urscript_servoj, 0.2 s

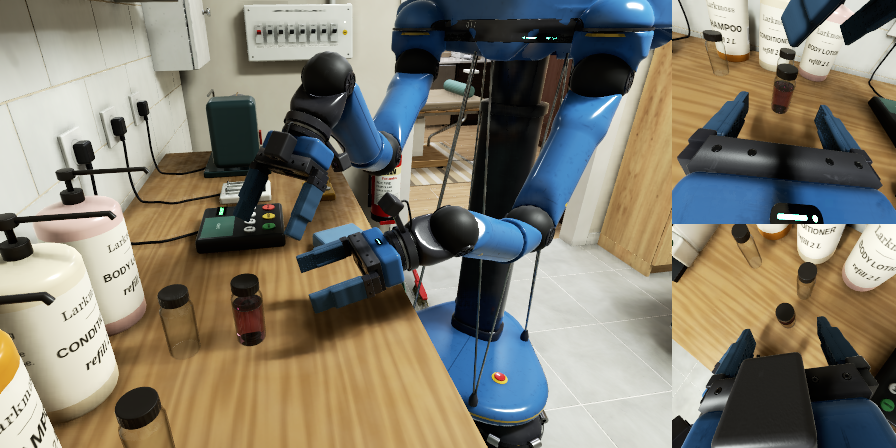R joints -14 62 70 -9 -93 11, 804 -78 173, 64 -1 -77, -2 -100 0, 90. L joints -10 36 80 40 -48 143, 785 -19 85, 75 -62 -22, -64 -77 0, 94. Torso joints 516. Camera 1172 309 423, -72 -53 -44, -59 81 -1
servoj([-0.2360, 1.0774, 1.2257, -0.1599, -1.6253, 0.1870]) # right
rq_move(11) # right
servoj([-0.1760, 0.6331, 1.3920, 0.7007, -0.8438, 2.5028]) # left
rq_move(1) # left
set_torso([0.516])

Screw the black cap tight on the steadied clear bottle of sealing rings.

halt
